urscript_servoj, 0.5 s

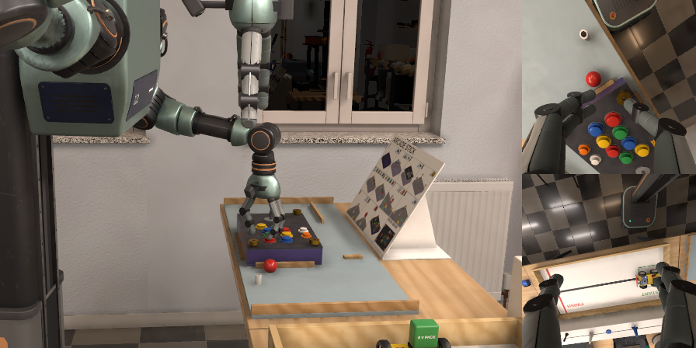R joints 28 98 125 -67 109 127, 330 -399 534, 0 0 -100, 0 100 0, 126, tips 0 -75 146, 12 74 147, -12 74 147. L joints -20 51 109 47 -82 -15, 336 431 107, 0 0 -100, -87 49 0, 39, tips 0 30 146, 12 -26 147, -12 -26 147. Torso joints 906. Base. Camera 357 -1232 649, -2 97 -23, 100 2 2
servoj([0.4932, 1.7034, 2.1873, -1.1714, 1.8966, 2.2196]) # right
rq_move(0) # right
set_thumb([0.000, -0.075, 0.146]) # right
set_index([0.012, 0.074, 0.147]) # right
set_middle([-0.012, 0.074, 0.147]) # right
servoj([-0.3507, 0.8865, 1.8949, 0.8193, -1.4313, -0.2653]) # left
rq_move(176) # left
set_thumb([0.000, 0.030, 0.146]) # left
set_index([0.012, -0.026, 0.147]) # left
set_middle([-0.012, -0.026, 0.147]) # left
set_torso([0.906])
set_base([0.000, 0.000, 0.0000])

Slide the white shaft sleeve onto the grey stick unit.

servoj([0.4899, 1.7072, 2.1866, -1.1705, 1.8920, 2.2176]) # right
servoj([-0.3055, 0.5034, 1.9865, 0.4742, -1.6323, -0.4929]) # left
rq_move(183) # left
set_thumb([0.000, 0.027, 0.145]) # left
set_base([0.000, 0.000, -0.0001])
